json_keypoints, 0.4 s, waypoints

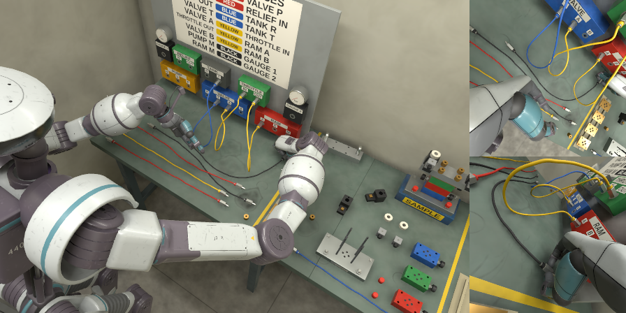R 847 -329 802, 27 -2 -96, 19 98 3, 3, tips 24 40 133, 27 73 135, 8 54 88. L 573 -86 967, -15 -90 -40, -39 -32 86, 16, tips 22 -32 153, 23 -83 155, 9 -54 93. Base. Camera -68 -651 2067, 50 32 -80, 56 -83 2
{"right": {"points": [814.9, -326.2, 917.2, 844.8, -339.9, 801.3, 849.1, -317.3, 802.0], "thumb": [24.1, 40.3, 132.7], "index": [26.8, 73.3, 134.9], "middle": [8.5, 54.1, 87.6]}, "left": {"points": [592.0, 22.6, 1015.2, 566.5, -91.3, 982.2, 580.5, -79.7, 951.1], "thumb": [21.7, -32.4, 153.3], "index": [22.8, -83.3, 154.7], "middle": [8.6, -54.4, 92.6]}, "base": [0.0, 0.0, 0.000]}

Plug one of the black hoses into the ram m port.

{"right": {"points": [807.7, -326.4, 956.4, 837.9, -338.7, 840.5, 841.7, -318.9, 841.1], "thumb": [24.1, 44.0, 131.6], "index": [26.9, 68.4, 133.8], "middle": [8.5, 54.0, 85.6]}, "left": {"points": [592.2, 22.5, 1015.2, 566.7, -91.4, 982.0, 580.6, -79.9, 951.2], "thumb": [21.6, -31.7, 153.4], "index": [22.7, -83.0, 154.7], "middle": [8.6, -54.5, 92.2]}, "base": [0.0, -0.2, 0.000]}
